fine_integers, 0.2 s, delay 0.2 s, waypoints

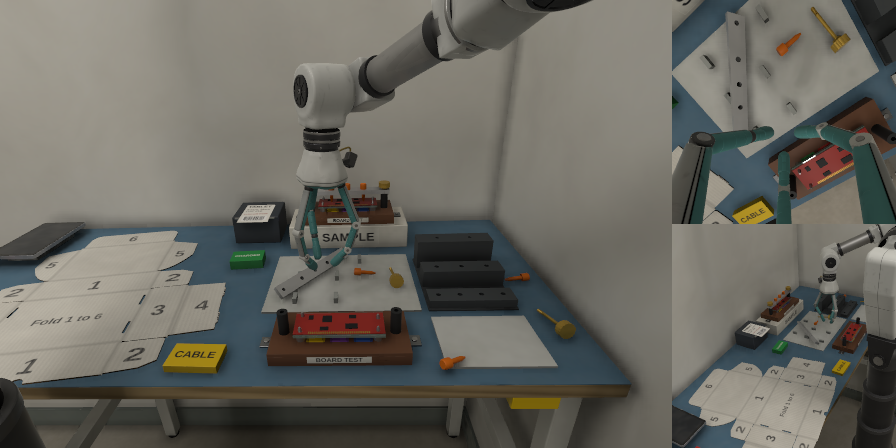R 378 -336 97, -3 5 -100, -88 -47 0, 30, tips 0 -21 200, 19 11 199, -19 11 199. Base. Camera -218 -435 435, 91 11 -41, 10 -99 -4
37754,-33615,9749,-26709,15986,725,3012,0,-2123,19970,1871,1071,19926,-1871,1078,19948,0,0,0

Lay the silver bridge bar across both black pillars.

41738,-32063,8765,-29079,11628,203,4319,0,-2780,19889,2427,1413,19923,-2444,1370,19944,-5,-16,-8
